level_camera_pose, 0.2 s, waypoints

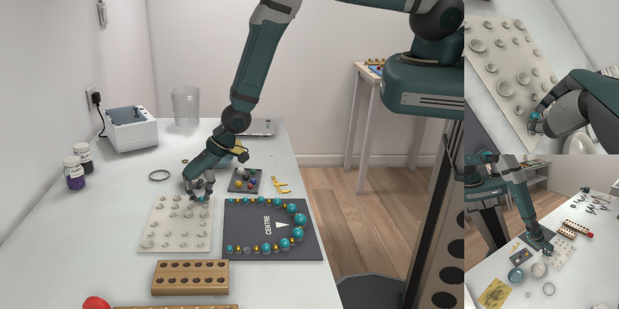R -88 546 851, 5 99 11, -96 8 -25, 5, tips 15 33 125, 15 62 126, 7 43 74. Camera 570, 0 44 90, 100 1 0
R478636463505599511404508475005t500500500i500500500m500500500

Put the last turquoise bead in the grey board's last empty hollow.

R478636463505599511404508475000t501506498i501495498m500500497
